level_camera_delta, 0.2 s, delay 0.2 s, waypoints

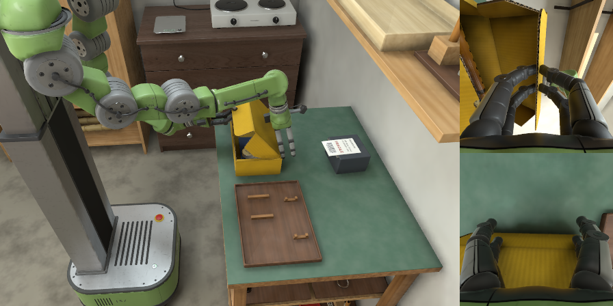R 191 823 949, 22 97 9, 9 7 -99, 126, tips 18 -73 147, 18 73 147, -18 74 146, -18 -72 147. L 12 730 1009, 98 -21 7, -21 -98 -1, 0, tips 18 10 144, 18 -3 145, -18 -3 144, -18 10 145. Base. Camera 894, 0 68 73, 100 0 0

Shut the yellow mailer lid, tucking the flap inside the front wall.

R498501501500499501500t500500500i500499500m500499501r500496498 L528515502501499494500t500503500i500499500m500500499r500502500 B500500500
